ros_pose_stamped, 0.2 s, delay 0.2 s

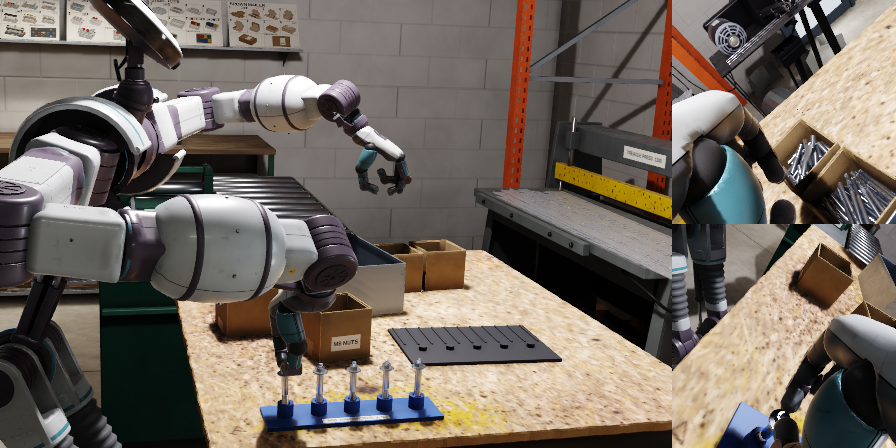R 429 -399 82, 0 0 -100, -25 97 0, 0, tips 25 44 133, 27 71 135, 9 56 78. L 616 423 222, 0 0 -100, -100 0 0, 8, tips 24 -38 133, 26 -79 136, 9 -54 93. Base. Camera 481 -1726 615, 1 98 -21, 100 0 4
right_pose: {position: {x: 0.4292, y: -0.3989, z: 0.0825}, orientation: {x: 0.125, y: -0.992, z: 0.001, w: 0.002}}
right_gripper: {position: 0.0000}
right_thumb: {thumb_x: 0.0249, thumb_y: 0.0436, thumb_z: 0.1333}
right_index: {index_x: 0.0271, index_y: 0.0713, index_z: 0.1355}
right_middle: {middle_x: 0.0087, middle_y: 0.0557, middle_z: 0.0785}
left_pose: {position: {x: 0.6164, y: 0.4227, z: 0.2218}, orientation: {x: -0.707, y: 0.707, z: -0.001, w: 0.000}}
left_gripper: {position: 0.0077}
left_thumb: {thumb_x: 0.0242, thumb_y: -0.0381, thumb_z: 0.1335}
left_index: {index_x: 0.0260, index_y: -0.0786, index_z: 0.1359}
left_middle: {middle_x: 0.0089, middle_y: -0.0538, middle_z: 0.0925}
base: {forward: 0.0000, left: 0.0000, turn_left: 0.000}

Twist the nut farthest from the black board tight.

right_pose: {position: {x: 0.4292, y: -0.3990, z: 0.0821}, orientation: {x: 0.125, y: -0.992, z: 0.001, w: 0.002}}
right_gripper: {position: 0.0057}
right_thumb: {thumb_x: 0.0249, thumb_y: 0.0383, thumb_z: 0.1334}
right_index: {index_x: 0.0267, index_y: 0.0772, index_z: 0.1355}
right_middle: {middle_x: 0.0087, middle_y: 0.0547, middle_z: 0.0840}
left_pose: {position: {x: 0.6165, y: 0.4225, z: 0.2219}, orientation: {x: -0.707, y: 0.707, z: -0.001, w: 0.000}}
left_thumb: {thumb_x: 0.0243, thumb_y: -0.0379, thumb_z: 0.1335}
left_middle: {middle_x: 0.0089, middle_y: -0.0539, middle_z: 0.0921}
